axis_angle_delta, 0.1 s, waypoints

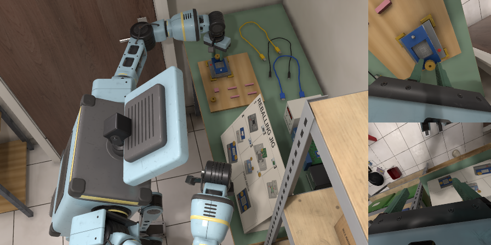R 409 -140 1098, 0 0 -100, 0 100 0, 110. L 447 625 918, 1 0 -100, -84 54 -1, 31. Base. Camera 397 -621 2363, -6 53 -85, 100 -2 -9

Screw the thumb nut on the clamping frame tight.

right position: 0.0 0.0 0.0
left position: -0.1 0.0 0.0; rotation: -0.02 0.00 1.00 29.5
